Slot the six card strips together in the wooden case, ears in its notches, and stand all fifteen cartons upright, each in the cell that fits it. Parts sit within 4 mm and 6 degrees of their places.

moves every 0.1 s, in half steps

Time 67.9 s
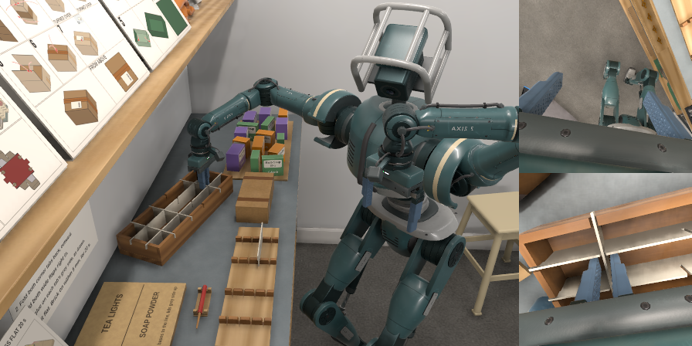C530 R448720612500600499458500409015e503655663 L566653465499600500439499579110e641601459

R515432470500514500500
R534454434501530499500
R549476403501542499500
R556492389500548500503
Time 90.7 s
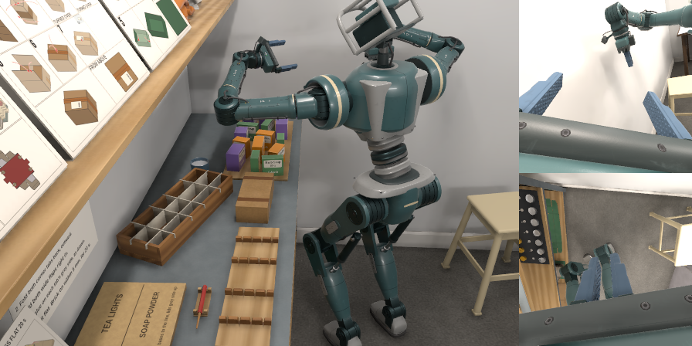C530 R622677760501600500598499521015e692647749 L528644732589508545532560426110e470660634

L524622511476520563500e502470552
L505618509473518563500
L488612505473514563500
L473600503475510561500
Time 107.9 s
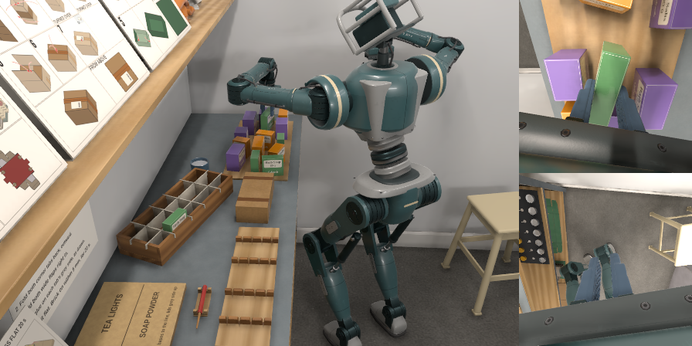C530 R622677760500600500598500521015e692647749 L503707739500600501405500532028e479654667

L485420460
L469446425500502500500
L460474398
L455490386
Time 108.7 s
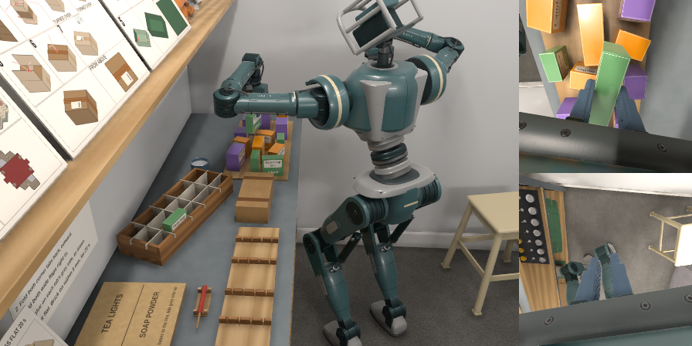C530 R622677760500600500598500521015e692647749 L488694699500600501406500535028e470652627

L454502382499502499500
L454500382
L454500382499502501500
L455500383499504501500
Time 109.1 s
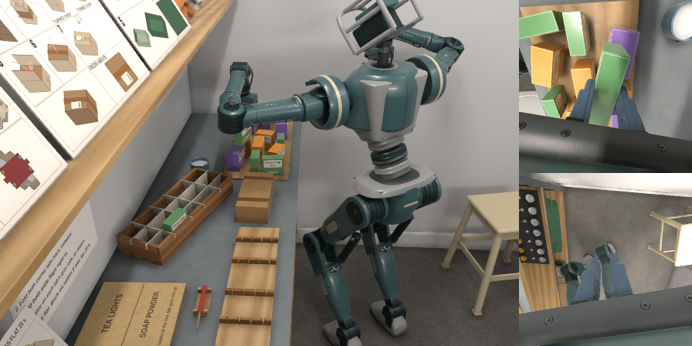C530 R622677760500600500598500521015e692647749 L478694674500600501407500536028e476653600

L455500383e558510392
L455500383e568514402
Re499502501 L455500383500502500500e570516414
L454500385
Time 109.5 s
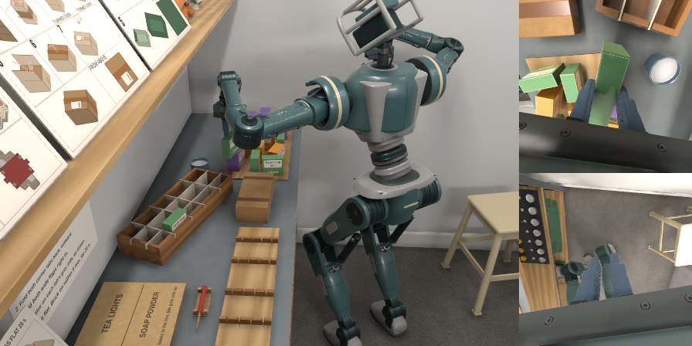C530 R622677760500600500598500521015e691648749 L469694649500600501408500538028e490656579

L455502383e571496435
Re500500500 L455500383497502500500e570474444
L455498383e564470455
L454498385499504501500e558484463
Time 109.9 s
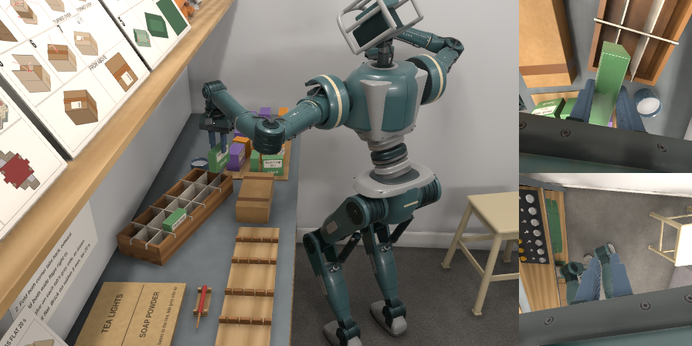C530 R622677760500600500598500521015e691648749 L459695624501600501408500539028e505653566

Re501496499 L455500389e548498472
L461502395500502500500e536500480
L467514414e522504488
L477532440
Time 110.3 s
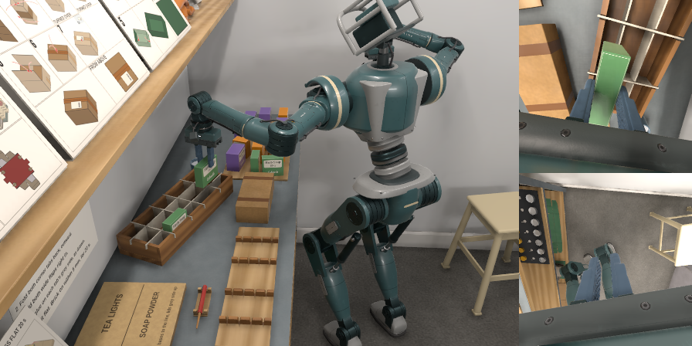C530 R622677760500600500598500521015e692647749 L451696602500600502409500541028e513653561

L486538467499502501500
L495530486
L499518499
hold
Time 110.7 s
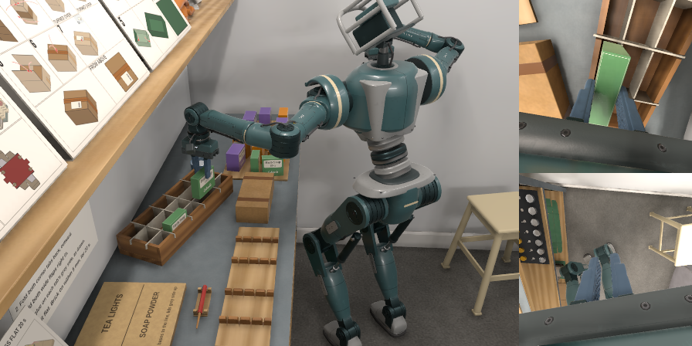C530 R622677760500600500598499521015e692647749 L449702597500600501409500541028e515654561

hold
L500498500
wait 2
L501506499499500499500
L503512497
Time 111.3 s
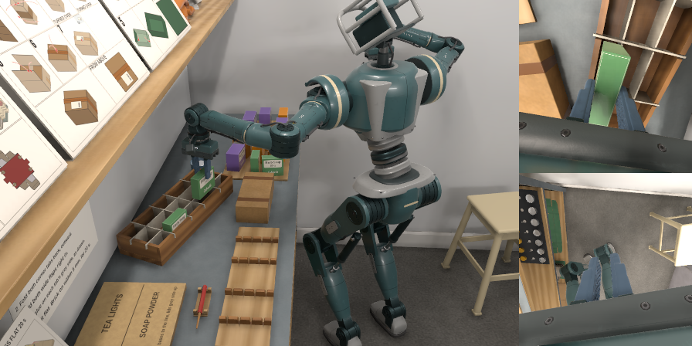C530 R622677760500600500598500521015e692647749 L449703597500600501409500541028e515654561

L501514499
L501512499
L500510500
L500508500
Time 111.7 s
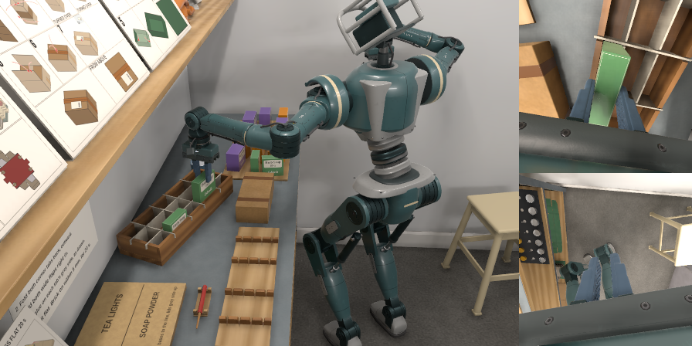C530 R622677760500600500598500521015e692647749 L449706597501600500409500542028e515654561

hold
L501502501
hold
hold
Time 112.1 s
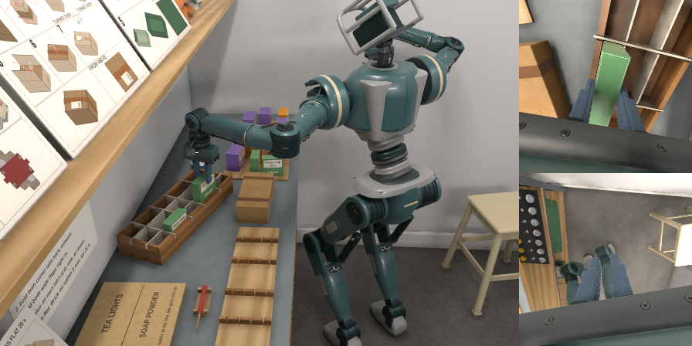C530 R622677760500600500598500521015e692647749 L450707597500600500409500542028e515654561

L500508500
L500518500
L500528500e497510500
Re499504501 L500536500e499514501
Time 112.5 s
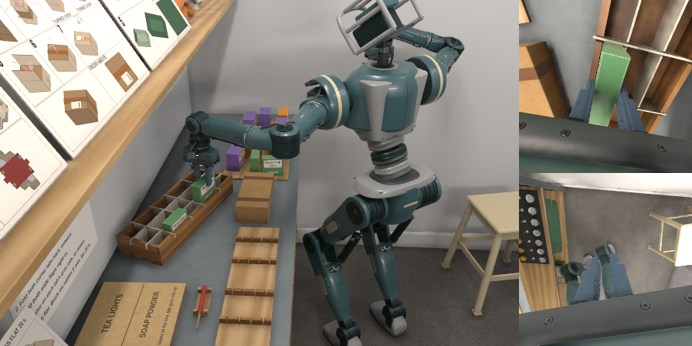C530 R622677760500600500598500521015e692647749 L449710597501600500409500542028e515655561

L500534500
L500528500
L501520501
L500510500
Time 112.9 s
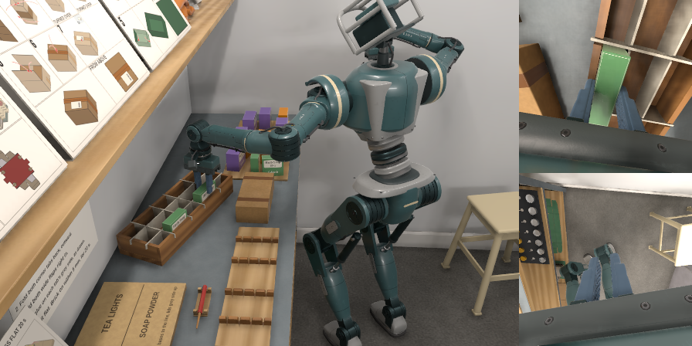C530 R622677760500600500598499521015e691648749 L450717597501600500409500541028e515656561

L500504500
L500502500501500499510
L500500500500500500507
hold
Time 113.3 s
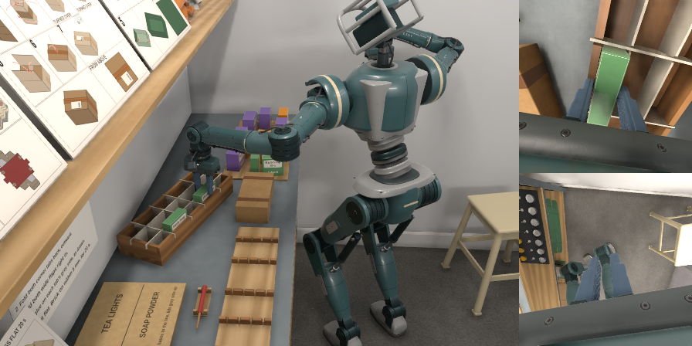C530 R622677760500600500598500521015e691648749 L449717597501600501409501541036e514656561

L500498500500500500500
L500498500
L500488500
L503474503
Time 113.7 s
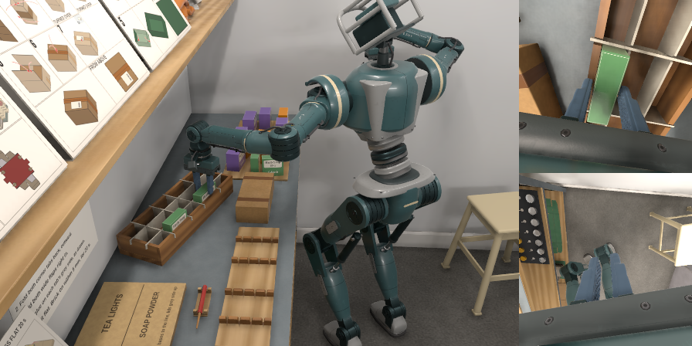C530 R622677760500600500598499521015e691648749 L449716597501600501409500541035e515656561

L510460520500498500500
L522456545500494500504e494496503
L538470577499492499500e486500505
L548490600500490500503e477502513
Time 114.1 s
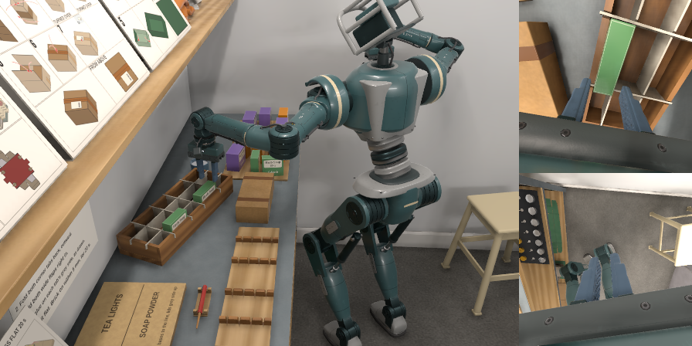C530 R622677760500600500598499521015e691648749 L454708607501600500408501538039e514655561

L553500611500488500500e465500518
L555500613500488500503e455500525
L556500614501488499500e445500534
L556500614501486499500e437500544
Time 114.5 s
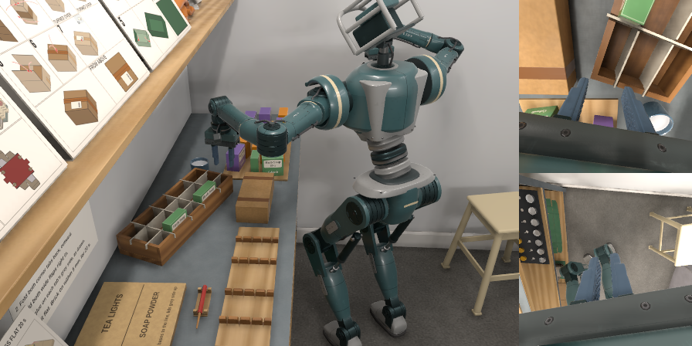C530 R622677760500600500598499521015e691648749 L466708631501600500405501530046e504655567

L555500613500486500500e430500554
L555500613500488500505e424502568
L555500613501488499500
L555500613501488499503
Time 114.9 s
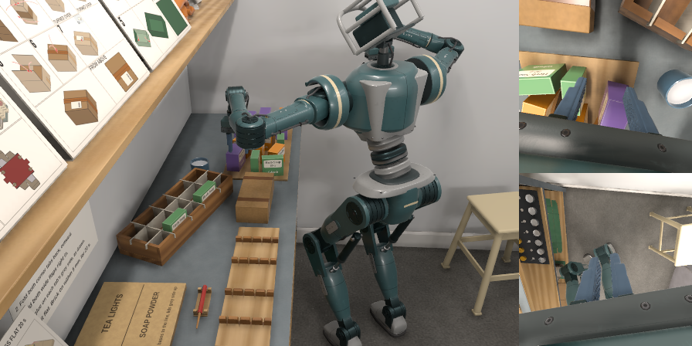C530 R622677760500600500598499521015e691648749 L477708655501600500402501521051e488655581

L553500611501488499500
L552500610501488501500
L548500600501488501500
L542500584501490499503
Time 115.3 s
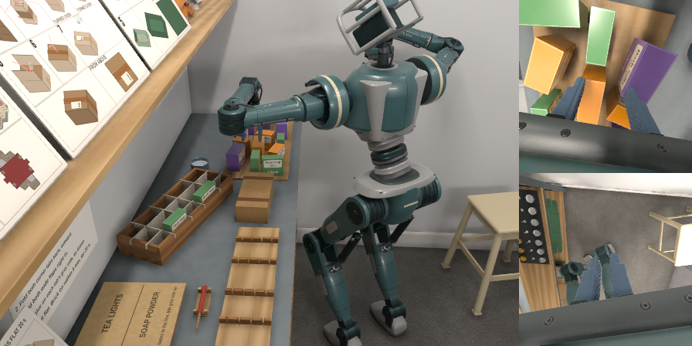C530 R622677760500600500598499521015e691648749 L488708678500600500401500513054e475655604

L529502558501492499500
L517504536
L506504516
hold
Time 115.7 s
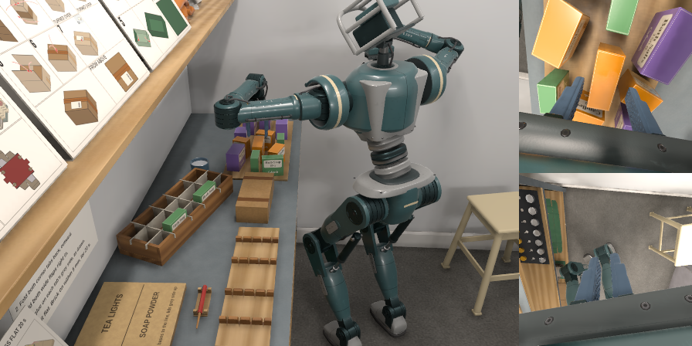C530 R622677760500600500598499521015e691648749 L493709687500600500400500509057e472655615

L500500500
hold
L501498501
L505498512
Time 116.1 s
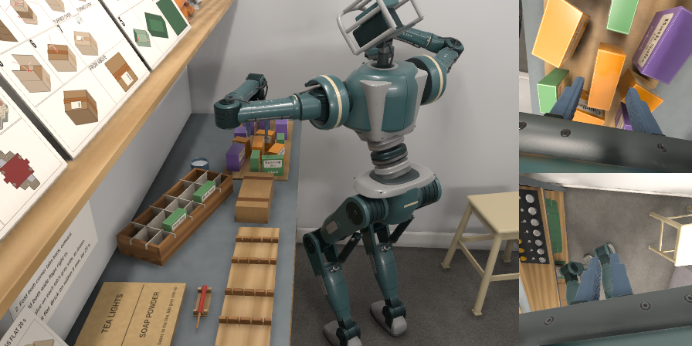C530 R622677760500600500598500521015e691648749 L493709687500600500400500509057e472655615

L509496527
L517498555
L528498578e489496592
L538500601e497496615
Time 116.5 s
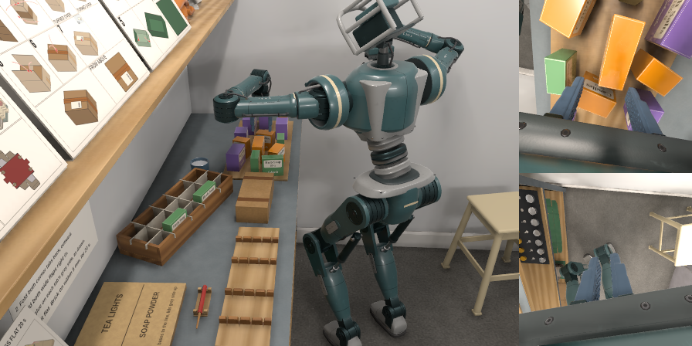C530 R622677760500600500598499521015e691648749 L497708700501600500400501509057e470655628

L540500615e507498629
L543502621e517500631
L543500621e531496626
L543498621
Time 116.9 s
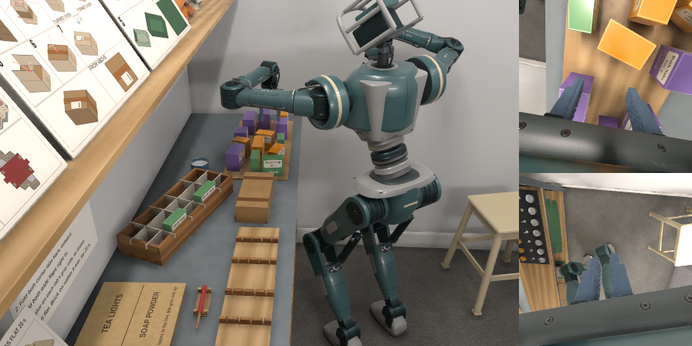C530 R622677760501600500598499521015e691648749 L507708726501600499400501509057e474654655

L544500622
L544502622
L543500618501500501500
L538500606
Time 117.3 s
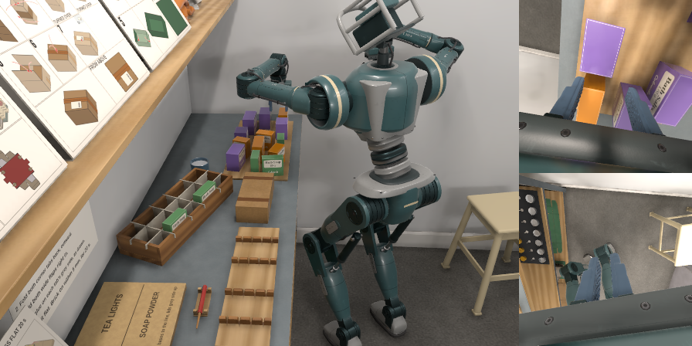C530 R622677760501600500598499521015e691648749 L516708751500600499400500509057e487654679

L533500592
L523502566
L512504540
L503504519
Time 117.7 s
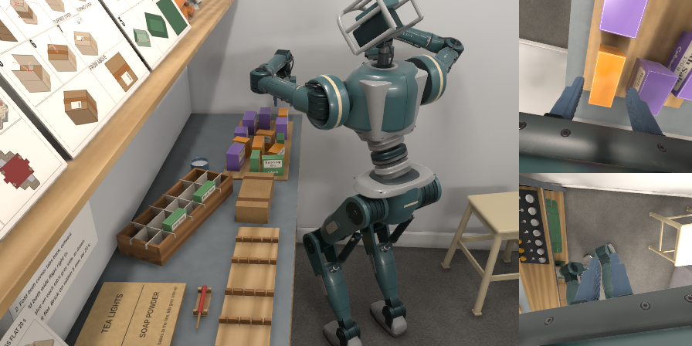C530 R622677760500600500598499521015e691648749 L521709763500600499400500509057e499655692

hold
hold
hold
hold
L499508501500500500495
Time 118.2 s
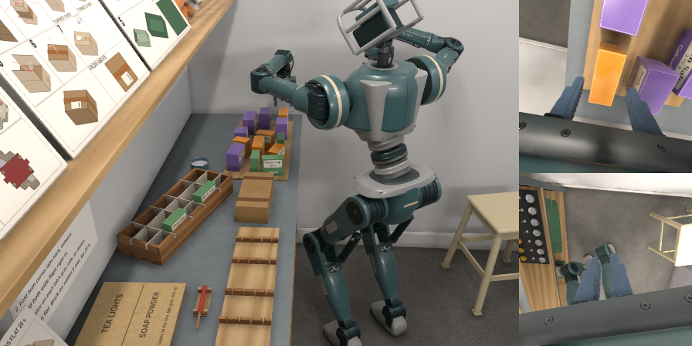C530 R622677760500600500598500521015e691648749 L521709764500600500400500509057e499655692

L499518501
L499530501
L498538504
L500540503
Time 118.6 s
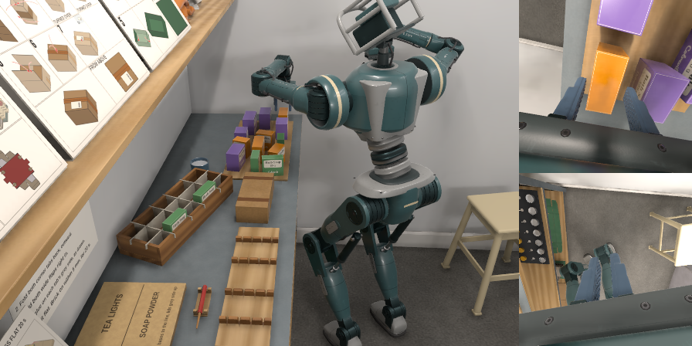C530 R622677760500600500598500521015e691648749 L520716764500600500400500509052e500657692

L500532500
L500520500
L500512500
L500506500
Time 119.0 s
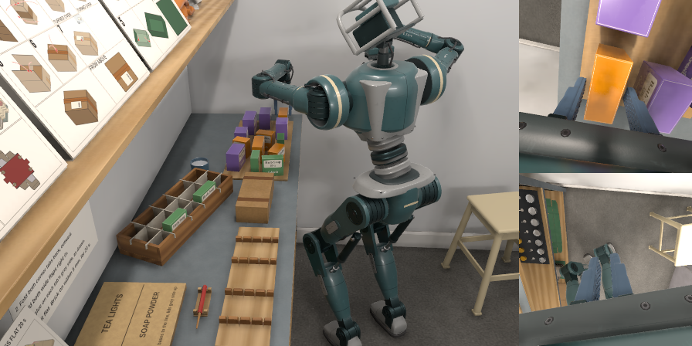C530 R622677760500600500598500521015e691648749 L520720764500600500400500509052e500660692

L500502500501500501478
hold
hold
hold
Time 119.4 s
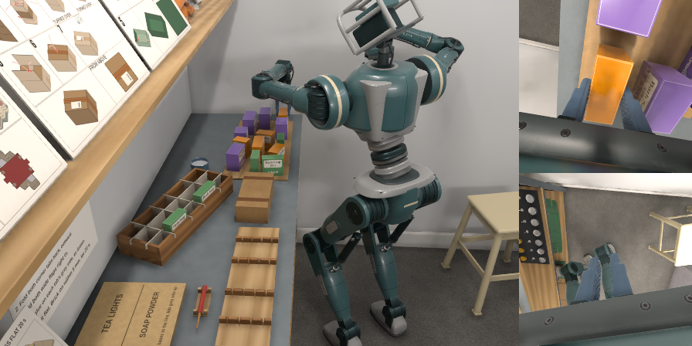C530 R622677760500600500598500521015e691648749 L520720764499600500400499509039e500660692

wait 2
L500498500
L500488500
L500472500
L500446500
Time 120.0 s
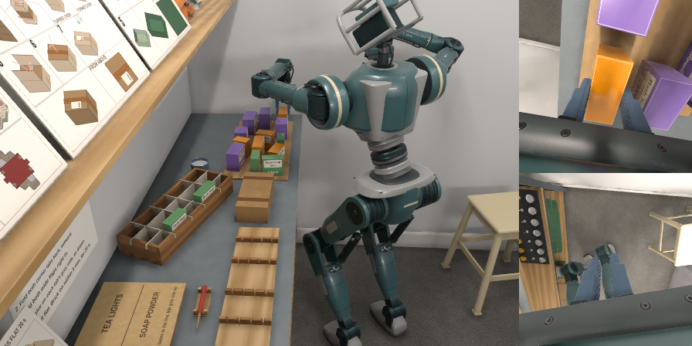C530 R622677760500600500598500521015e691648749 L520717764499600500400499509038e500659692

L499424499
L493408490
L485410478
L467430449499502499500
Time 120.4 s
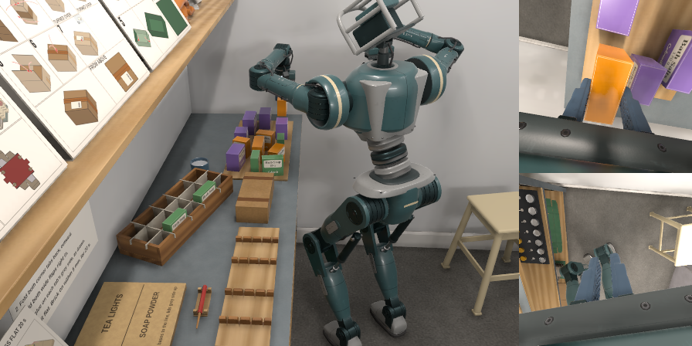C530 R622677760500600500598500521015e691648749 L519700762500600501400499509038e497650690

L448456420499504499500
L438478403500506500500
L434490398500506500500
L432496397499506499500
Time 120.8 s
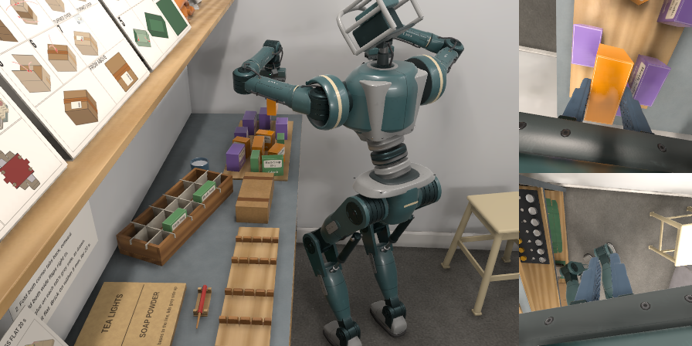C530 R622677760500600500598500521015e691648749 L507693743500600501401499513038e482648673

L432496394499506499500
L432496394497506500500
L432496394499506501500
L434496395e474500383
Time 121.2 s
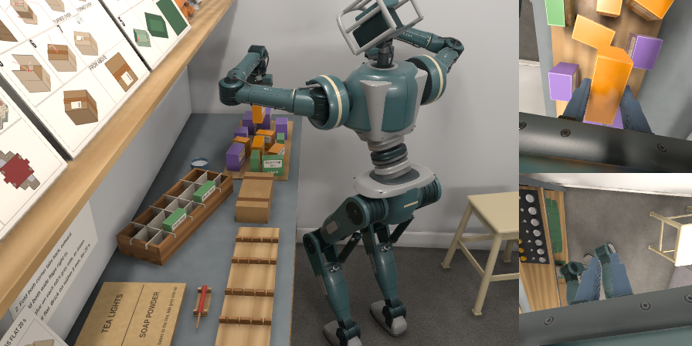C530 R622677760500600500598500521015e691648749 L492692721500600501401499517038e472650649

L432496394499504499500
L431496395499506499500
L431498395497506500500
L434496395499506501500
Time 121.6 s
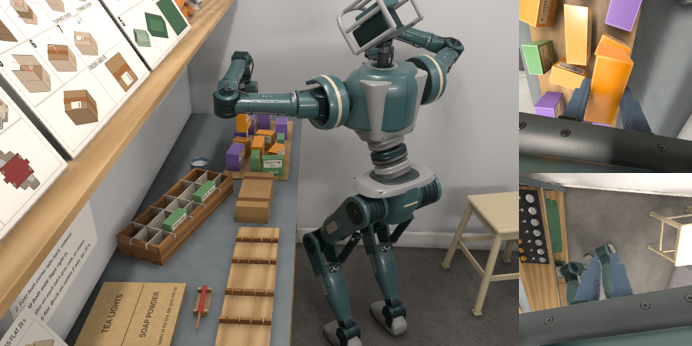C530 R622677760500600500598500521015e691648749 L478691698500600501402500521038e470651625

L432494397500506500500
L432494397500506500500
L432496397
L432494397499504501500
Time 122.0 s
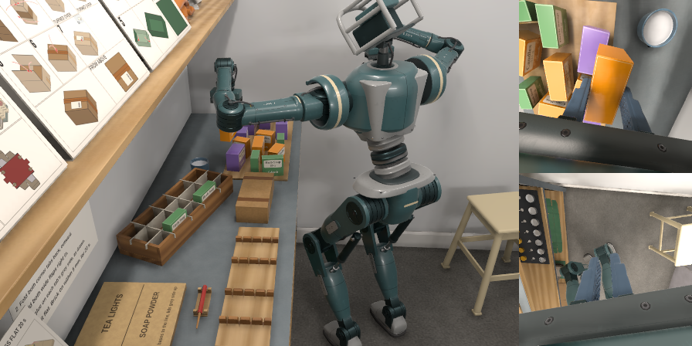C530 R622677760500600500598500521015e691648749 L463691676500600501403500525038e475653603

L432494397499506501500
L432494397499506501500
L432494397500506500500e531510445
L432494397500506500500e530512453
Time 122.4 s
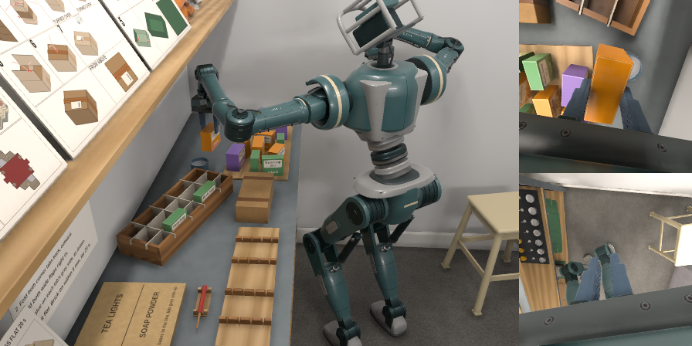C530 R622677760500600500598500521015e691648749 L449689654500600501404500529038e482654589

Re501494499 L432494397499506501500e527512464
L434494398499506501500
L434496398
L438496403499504501500
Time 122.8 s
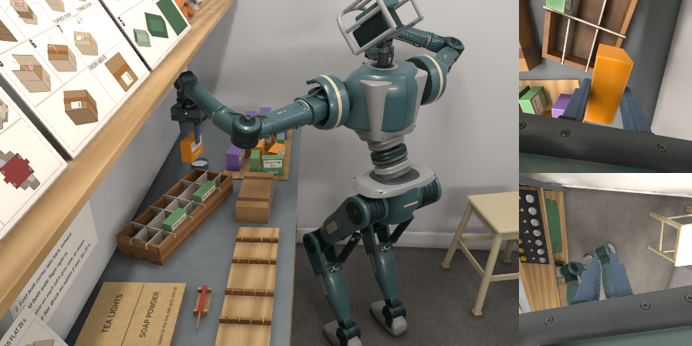C530 R622677760500600500598500521015e692647749 L435689632500600502405500532038e487656582

L444494416499506501500
L456494434
L467496452
L473498465500502500500
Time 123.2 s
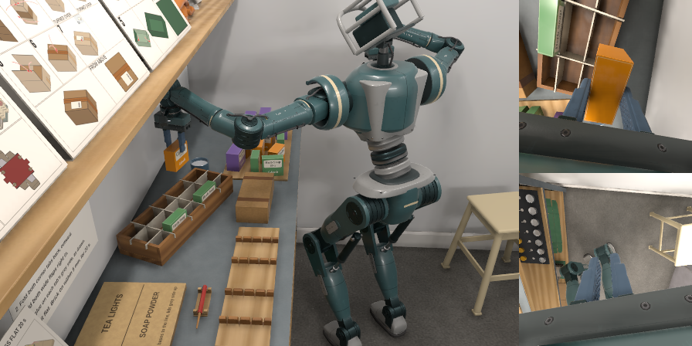C530 R622677760500600500598500521015e692647749 L425688616500600501406499535038e488655581

L480498472
L488498484
L495498494499500501500
hold
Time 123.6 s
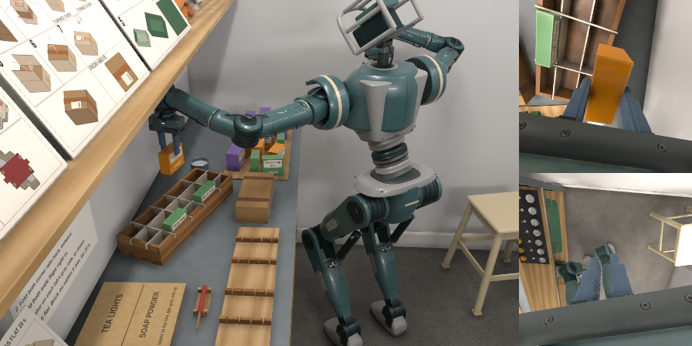C530 R622677760500600500598500521015e692647749 L422688612500600501407500536038e487655582

hold
B499501500
B494504499
B483510498
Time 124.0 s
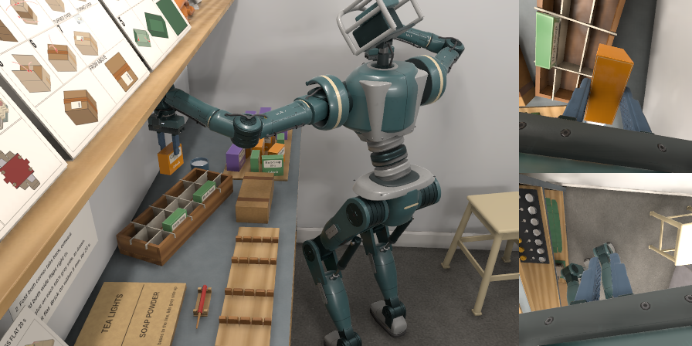C530 R622677758500600500598500521015e692647748 L422688611500600501407500536038e487655581

B471517496
L502500496 B460523494
B453528493
B448531493
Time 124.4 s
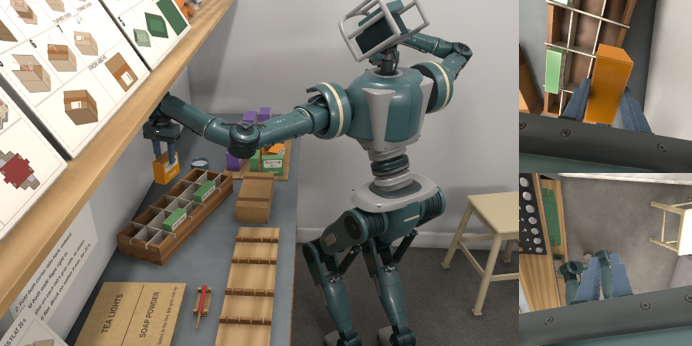C530 R623677737500600500598500519015e692647728 L420688594500600501407500538038e485655565

B446532492
B448531492
B452528493
B459524494
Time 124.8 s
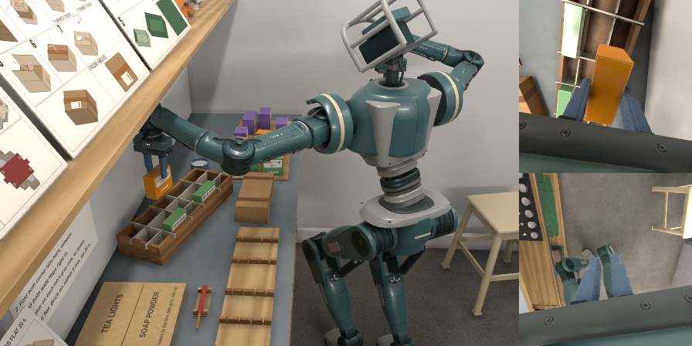C530 R623677711500600500599499517015e693647701 L418688572500600501408499540038e482655542

B469518495
B480512497
hold
hold
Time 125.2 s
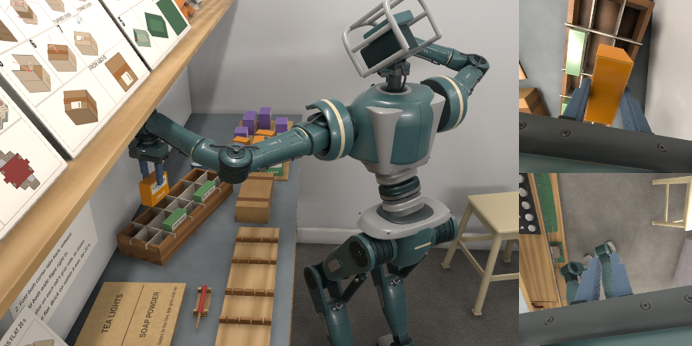C530 R623677703500600501599499516015e693647688 L417688565500600501408499540038e481655532

hold
hold
hold
hold
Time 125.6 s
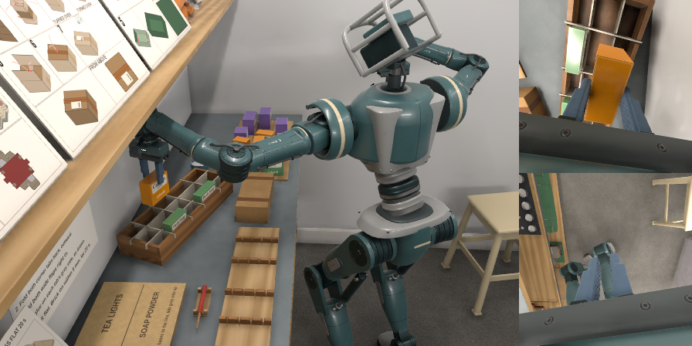C530 R623677703500600500599499516015e693647689 L417688566500600501408499540038e481655532

hold
L490500501
L477506502
L467526506500502500500
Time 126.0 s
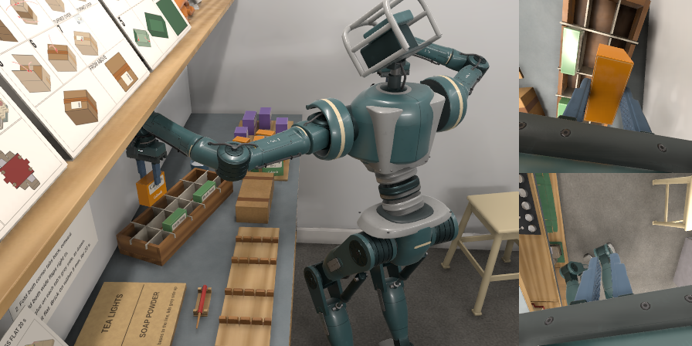C530 R623677703500600500599500516015e693647689 L414689566500600501408500540038e479654534

L464546506
L474554505
L487552501
L497540500
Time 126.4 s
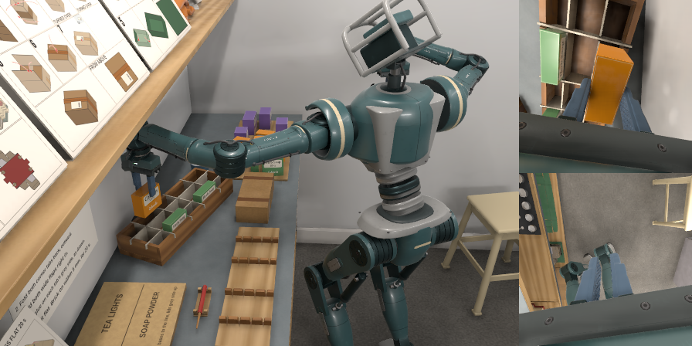C530 R623677703500600500599500516015e693647689 L409700567500600501409500541038e477654537

L499524499500500500500
L500510500
hold
hold
hold
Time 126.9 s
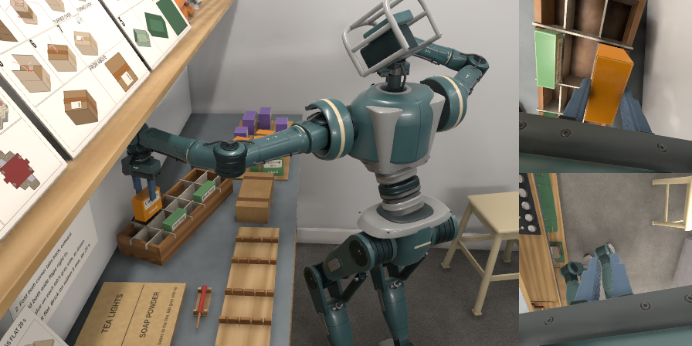C530 R623677703500600500599500516015e693647689 L409702567500600501409500541038e478654536

L500506500
L500512500
L500514500
L500514503500502500500
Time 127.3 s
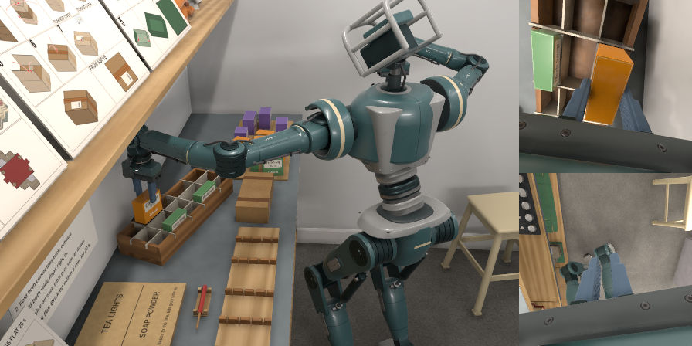C530 R623677703500600500599499516015e693647689 L409705567500600501409500541038e478654536

L501512501
L500510500
hold
L500500500
